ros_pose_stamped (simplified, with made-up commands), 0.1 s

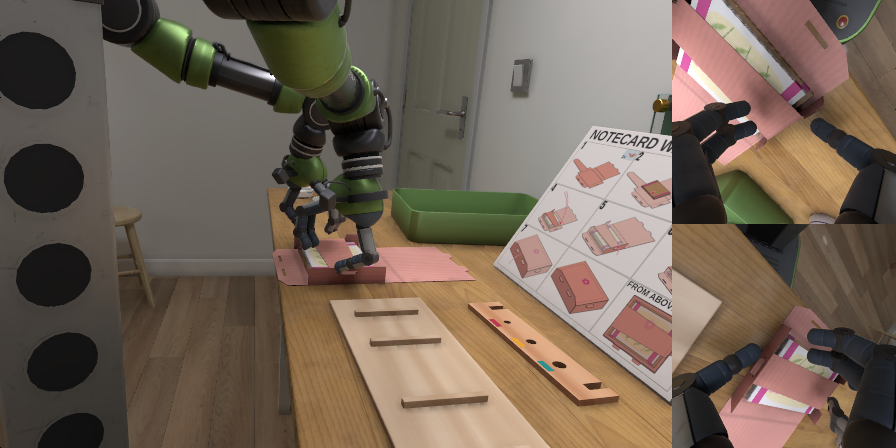R 260 -53 47, -22 37 -90, -28 86 42, 45, tips 0 -32 130, 12 31 130, -12 30 130. L 356 92 43, 9 -26 -96, -21 94 -27, 58, tips 0 36 133, 12 -42 137, -12 -36 137. Base. Camera -198 -629 307, 62 74 -26, 78 -63 5
right_pose: {position: {x: 0.2598, y: -0.0525, z: 0.0472}, orientation: {x: 0.161, y: -0.962, z: -0.205, w: 0.082}}
right_gripper: {position: 0.0452}
right_thumb: {thumb_x: 0.0000, thumb_y: -0.0319, thumb_z: 0.1297}
right_index: {index_x: 0.0115, index_y: 0.0305, index_z: 0.1304}
right_middle: {middle_x: -0.0115, middle_y: 0.0304, middle_z: 0.1305}
left_pose: {position: {x: 0.3557, y: 0.0920, z: 0.0426}, orientation: {x: -0.109, y: 0.984, z: -0.136, w: 0.029}}
left_gripper: {position: 0.0578}
left_thumb: {thumb_x: 0.0000, thumb_y: 0.0360, thumb_z: 0.1328}
left_index: {index_x: 0.0115, index_y: -0.0417, index_z: 0.1369}
left_middle: {middle_x: -0.0115, middle_y: -0.0361, middle_z: 0.1368}
base: {forward: 0.0000, left: 0.0000, turn_left: 0.000}

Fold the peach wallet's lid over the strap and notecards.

right_pose: {position: {x: 0.3029, y: -0.0759, z: 0.0598}, orientation: {x: 0.158, y: -0.965, z: -0.202, w: 0.062}}
right_thumb: {thumb_x: 0.0000, thumb_y: -0.0321, thumb_z: 0.1296}
right_index: {index_x: 0.0115, index_y: 0.0303, index_z: 0.1301}
right_middle: {middle_x: -0.0115, middle_y: 0.0309, middle_z: 0.1309}
left_pose: {position: {x: 0.3376, y: 0.0839, z: 0.0549}, orientation: {x: -0.043, y: 0.981, z: -0.178, w: 0.061}}
left_gripper: {position: 0.0531}
left_thumb: {thumb_x: 0.0000, thumb_y: 0.0352, thumb_z: 0.1321}
left_index: {index_x: 0.0115, index_y: -0.0348, index_z: 0.1337}
left_middle: {middle_x: -0.0115, middle_y: -0.0345, middle_z: 0.1334}
base: {forward: 0.0001, left: 0.0000, turn_left: 0.000}
